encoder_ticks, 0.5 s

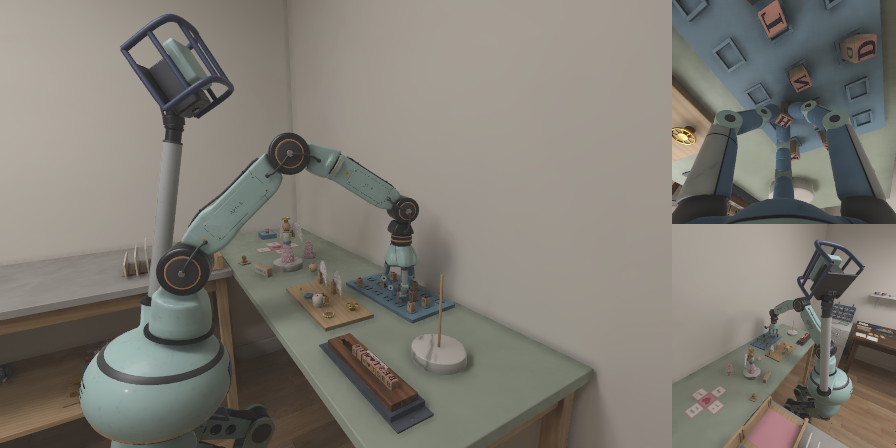R joints 16 28 84 3 57 37, 518 -147 39, -1 0 -100, 58 -81 0, 15, tips 0 -14 146, 14 7 146, -15 7 146. Torso joints 135. Base. Camera -83 -887 458, 46 86 -22, 88 -47 -2
2226,2364,3005,2086,2701,2471,15,0,-14,146,14,7,146,-15,7,146,135,0,0,2048

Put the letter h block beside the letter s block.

2227,2348,3006,2087,2707,2470,0,0,-11,144,7,4,144,-8,5,144,135,0,0,2048
